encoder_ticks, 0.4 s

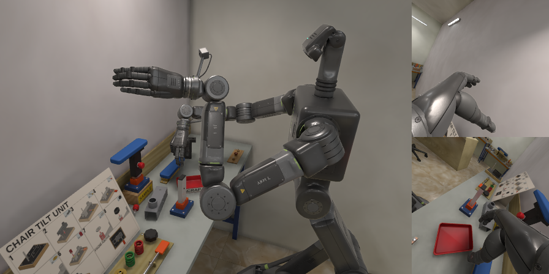R joints 58 28 -53 65 91 -80 -61, 524 -138 929, -8 1 -100, 5 100 0, 80, tips 15 0 124, 23 94 126, 6 94 126, -10 40 65, -22 40 58. L joints 59 26 -15 123 -10 -89 85, 536 290 1406, 96 -15 -22, -24 -85 -48, 96, tips 15 12 123, 21 -106 124, 4 -106 125, -13 -107 122, -28 -104 102. Torso joints 371. Base. Camera 179 989 1604, 19 -88 -43, -97 -22 3
2712,2368,1445,2789,3081,1132,1354,80,15,0,124,23,94,126,6,94,126,-10,40,65,-22,40,58,2719,2345,1879,3447,1931,1031,3010,96,15,12,123,21,-106,124,4,-106,125,-13,-107,122,-28,-104,102,371,0,0,2048

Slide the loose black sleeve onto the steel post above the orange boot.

2679,2512,1516,2850,3116,1126,1141,80,15,0,124,23,94,125,6,94,126,-10,40,65,-21,39,60,2723,2345,1876,3444,1926,1027,3011,96,15,12,123,21,-106,124,4,-106,125,-13,-107,122,-28,-104,102,370,0,0,2048
